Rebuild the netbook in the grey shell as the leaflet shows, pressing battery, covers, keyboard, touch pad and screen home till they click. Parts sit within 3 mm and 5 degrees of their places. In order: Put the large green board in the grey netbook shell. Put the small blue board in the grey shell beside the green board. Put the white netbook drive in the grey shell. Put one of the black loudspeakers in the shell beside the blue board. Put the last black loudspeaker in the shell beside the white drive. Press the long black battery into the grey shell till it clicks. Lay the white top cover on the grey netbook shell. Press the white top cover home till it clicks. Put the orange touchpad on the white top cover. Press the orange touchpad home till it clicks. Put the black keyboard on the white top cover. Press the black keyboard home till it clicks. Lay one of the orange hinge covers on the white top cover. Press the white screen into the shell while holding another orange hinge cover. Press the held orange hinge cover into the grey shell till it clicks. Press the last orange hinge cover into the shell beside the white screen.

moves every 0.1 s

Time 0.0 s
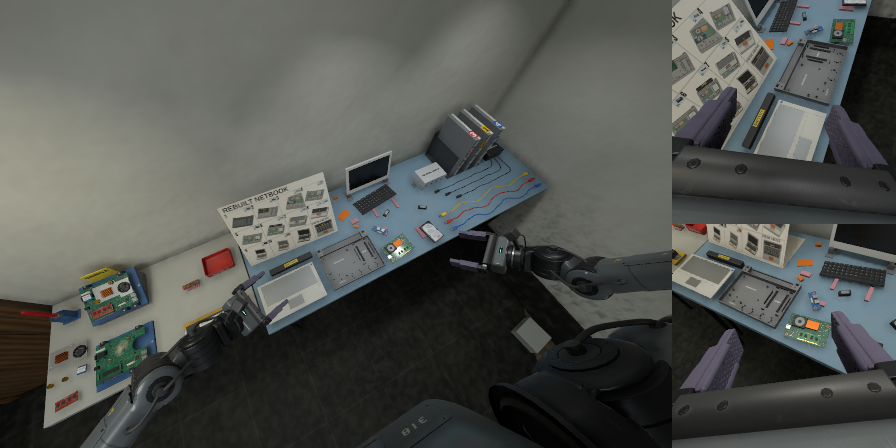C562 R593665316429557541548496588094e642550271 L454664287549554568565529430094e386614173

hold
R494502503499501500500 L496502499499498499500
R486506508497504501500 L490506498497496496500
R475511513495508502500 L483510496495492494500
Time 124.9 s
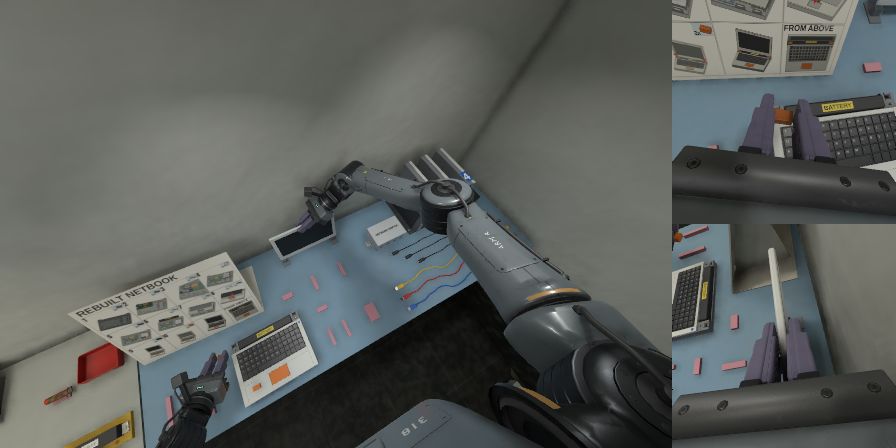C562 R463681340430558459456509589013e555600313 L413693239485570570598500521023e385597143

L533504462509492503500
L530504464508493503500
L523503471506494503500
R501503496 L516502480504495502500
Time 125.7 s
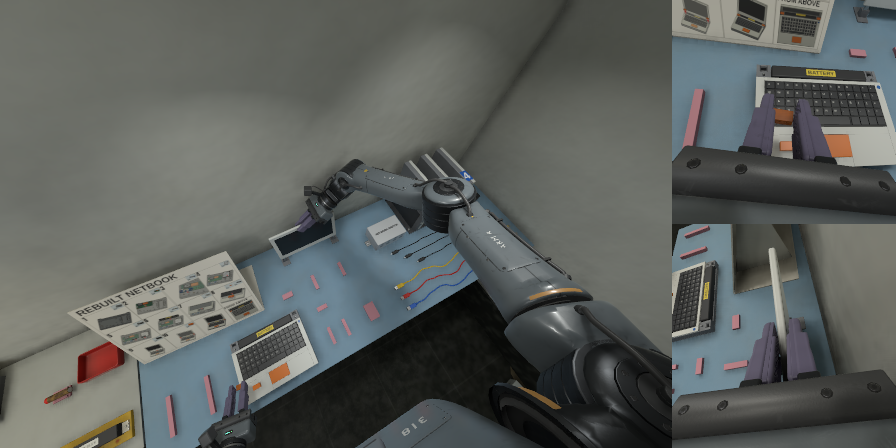C562 R464679339430558459456509589013e556599314 L428695221473559576594500533023e398610134

R500477501
R499476499
R498474488
R495473476 L500500500
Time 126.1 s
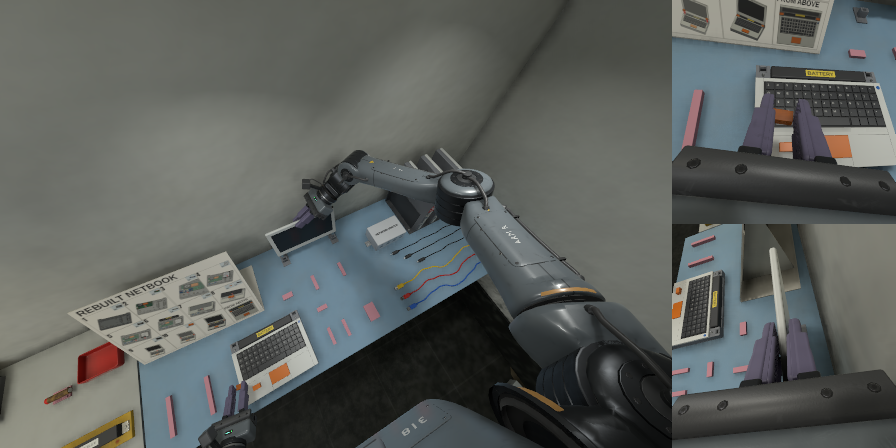C562 R463668337430558459456509589013e563595316 L428695222474559576594500533023e398610134

R491481461499500500500
R487490448
R485496441499499500500e514517493
R485498440499499500500
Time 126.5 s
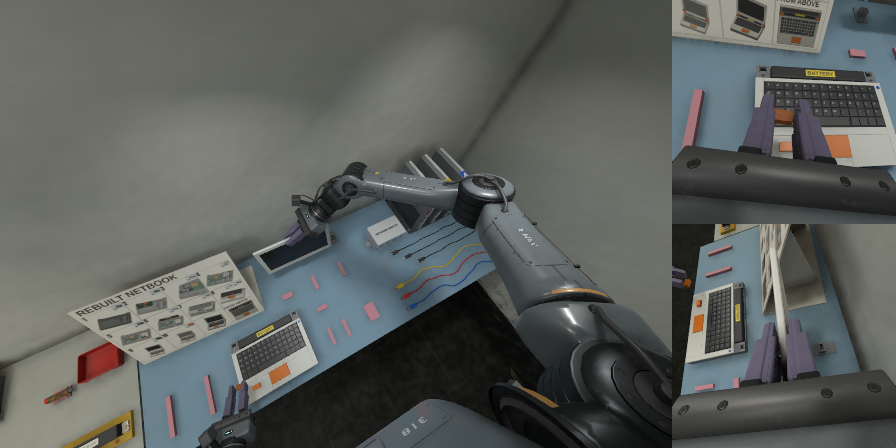C562 R458663316430559459456510589013e573599314 L428695221474559576594500533023e398610134

R486499441498499500500
R486499442
R484500442499499500500
R482500442499499500500
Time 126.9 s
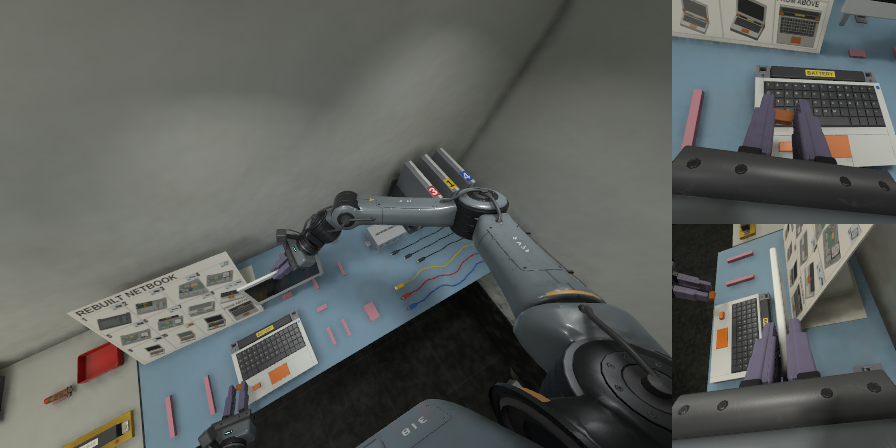C562 R451663290431558458455511589013e572605311 L428695222474559576594500533023e398609134

R476499445498499500500
R468499451
R460501460499499500500
R457505470
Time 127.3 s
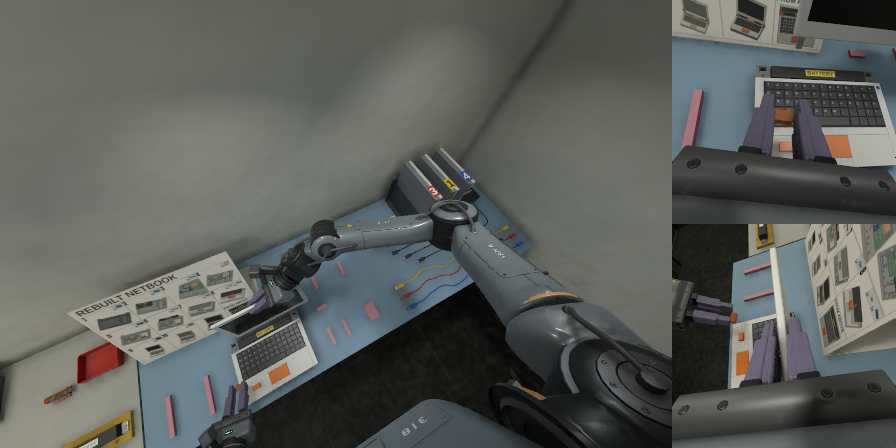C562 R438663268431558456454513588013e559612308 L428695221473559576594500533023e398610134

R468512481
R482518490499500499500
R494518497
R499513501500500500500
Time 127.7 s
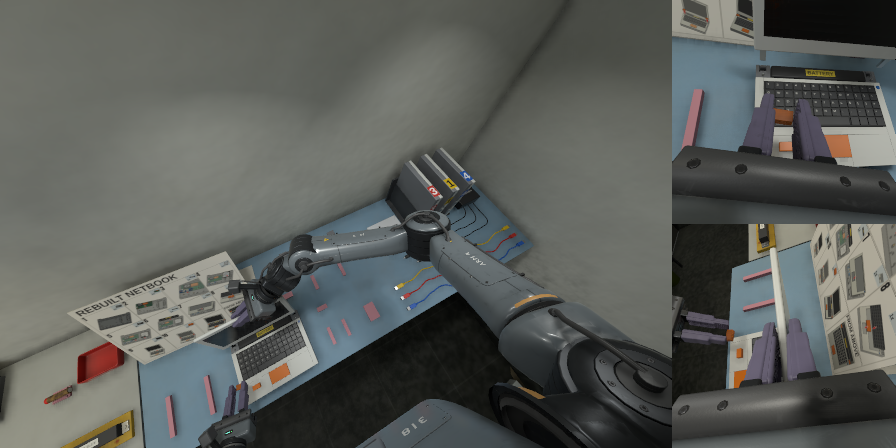C562 R428670262432558455454514587013e548615303 L428695221473559576594500533023e398609134

R501508502
R501505501
R500502500
R500501500
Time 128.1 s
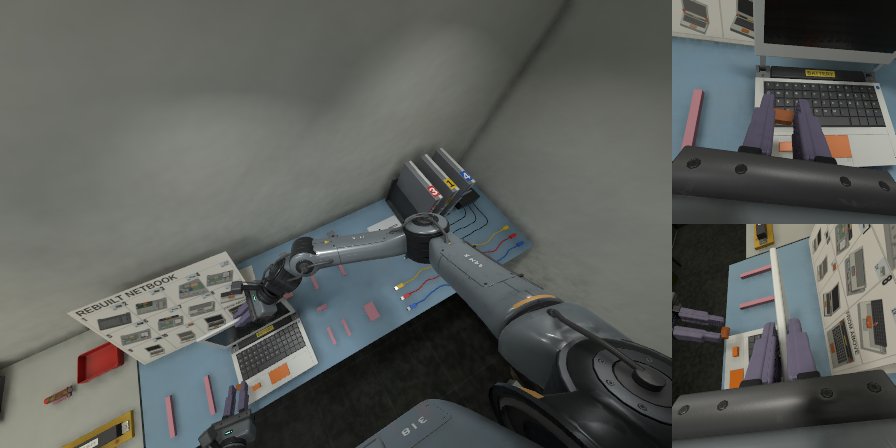C562 R428673262432558455454514588013e548616303 L428695222474559576594500533023e398609134

hold
hold
hold
R500501500
R501502500
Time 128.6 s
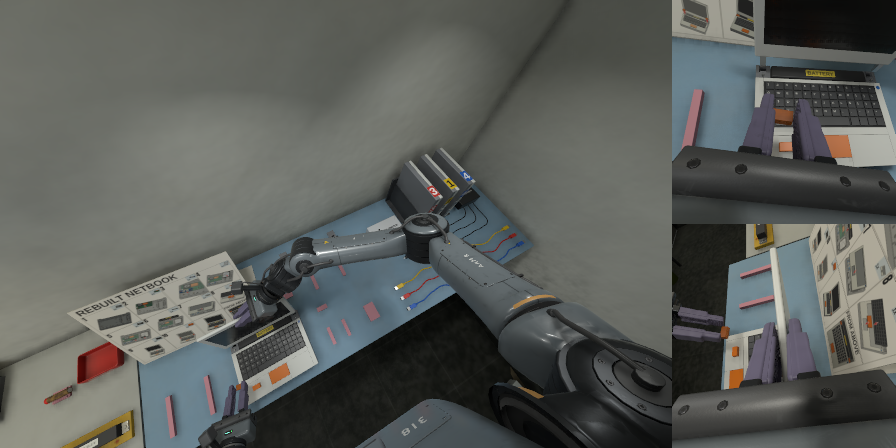C562 R428673262432558455454514588013e548617303 L428695222474559576594500533023e398609134

R501505499
R501508500
R500509500
R500508500
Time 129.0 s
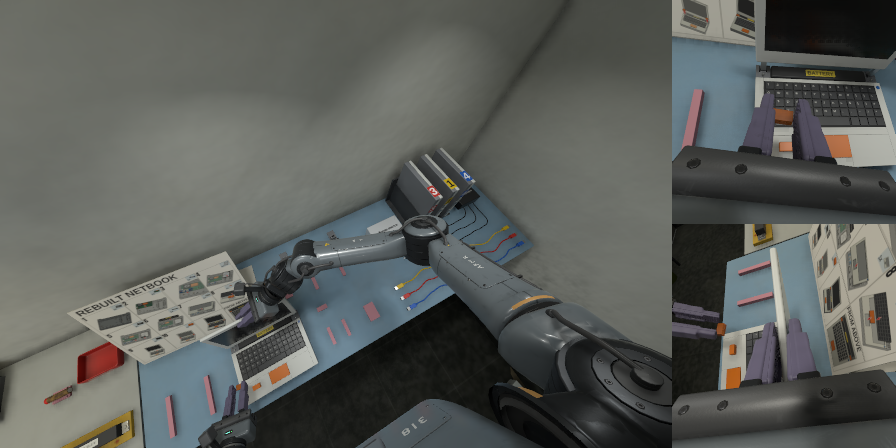C562 R428677262432558455454514588013e548618302 L428695222474559576594500533023e398609134

R500507500
R500506500
R500504500
R500504499
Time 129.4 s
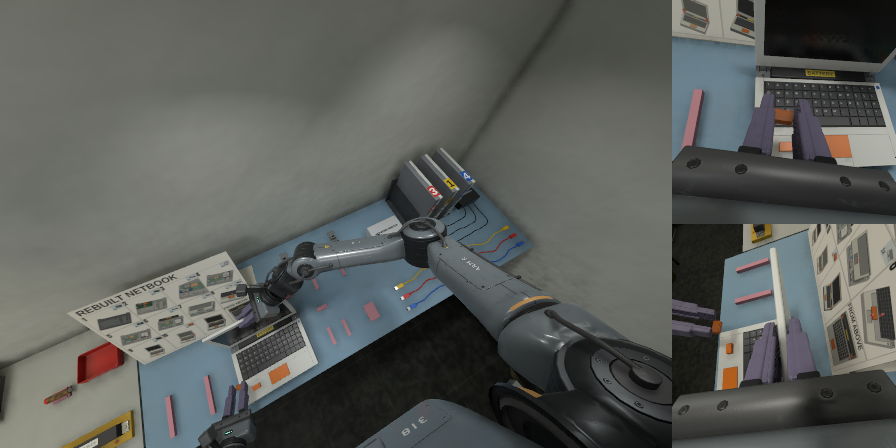C562 R428679262432558455454513588013e548619301 L428695222474559576594500533023e398609134

R500506499
R501508499
R501509499
R501510499
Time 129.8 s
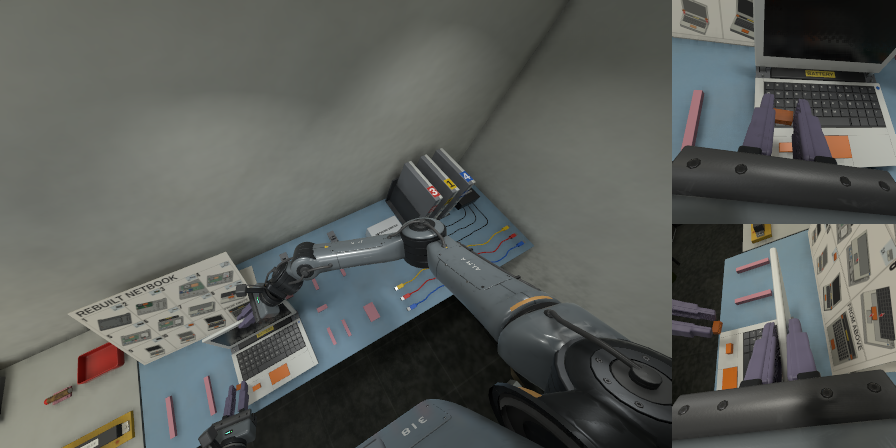C562 R428679262432558455454514587013e547619301 L428695222473559576594500533023e398610134

hold
R502510498
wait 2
R502511498
R502512498
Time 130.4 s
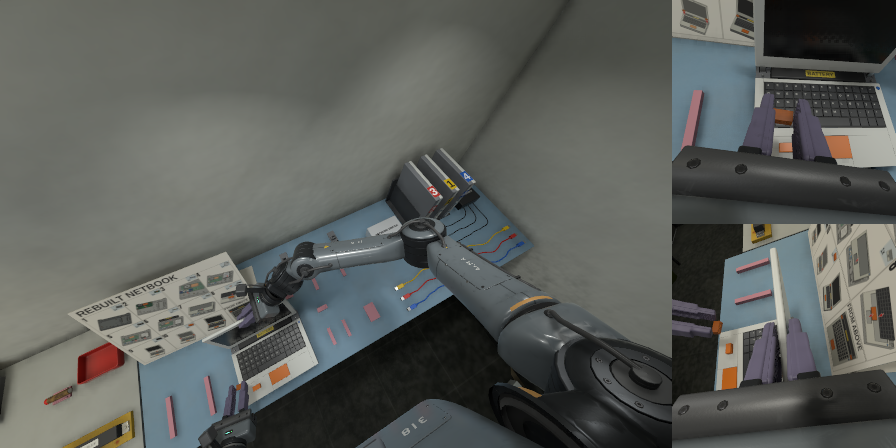C562 R428679262432558455453514587013e547619301 L428695222473559576594500533023e398610134

R502514497
R502515497
hold
hold
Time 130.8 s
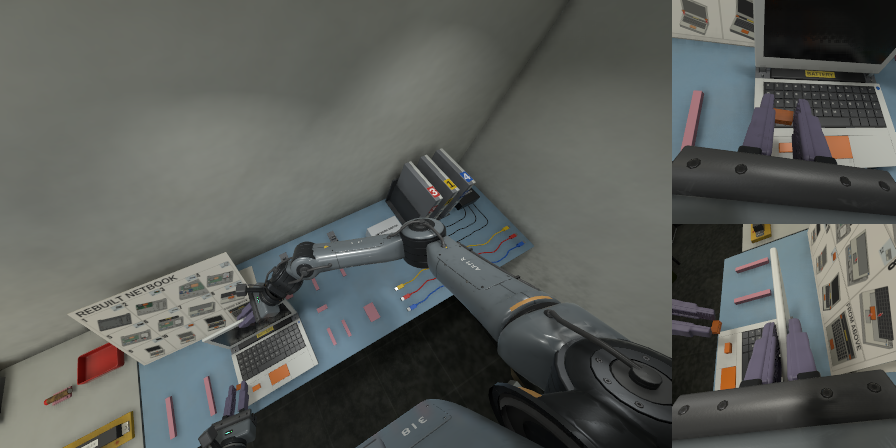C562 R428680262432558455453514587013e547619300 L428695222473559576594500533023e398610134

hold
R502507497
R502502497
R501501498
R500501500
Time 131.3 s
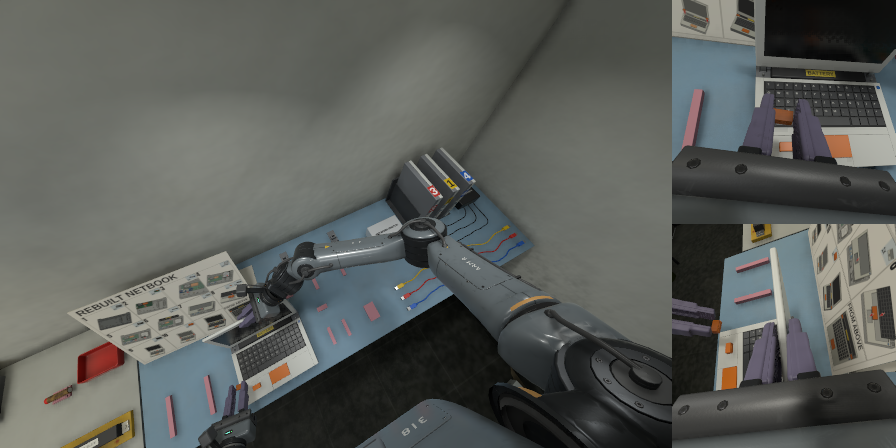C562 R428679262432558455453513588013e548619301 L428694222474559576594500533023e398609134

hold
hold
R500499500500500500500
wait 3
R500500500500500500525
hold
hold
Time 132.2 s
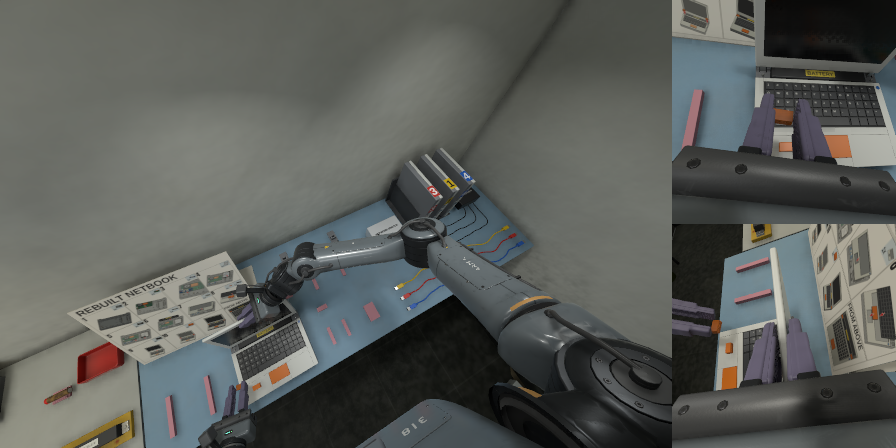C562 R428679262432558455453513588013e548619301 L428695222474559576594500533023e398609134

hold
hold
hold
hold
hold
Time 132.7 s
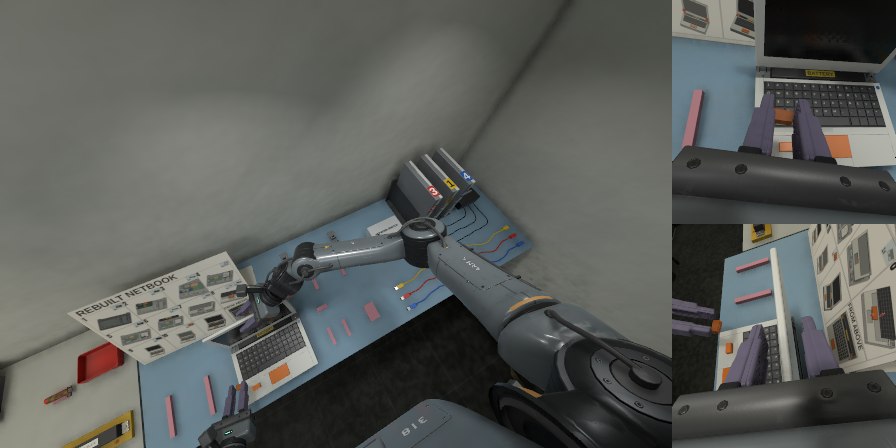C562 R428679262432558455453513588038e548619301 L428695222474559576594500533023e398609134

R500497500 L508502509501499500500
R499493501 L518503520501498501500
R500487503 L528505530502496501500
R499481503 L533506535503496501500
